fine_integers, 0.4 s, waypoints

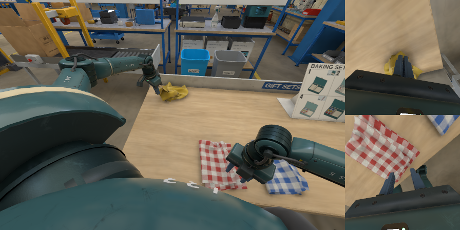R 358 -4 94, 0 4 -100, 1 -100 -4, 42. L 516 550 88, 24 -4 -97, 15 99 -1, 3. Base. Head 41 46. Camera 90 53 552, 52 46 -72, 66 -75 0
35767,-367,9382,-31061,-186,71,4218,51646,54985,8811,2235,28842,-380,265,0,0,0,7207,7982

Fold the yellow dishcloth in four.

35824,-349,9378,-31115,-309,2,4218,51496,54853,9411,2339,28778,-513,0,4,-28,3,7169,7993
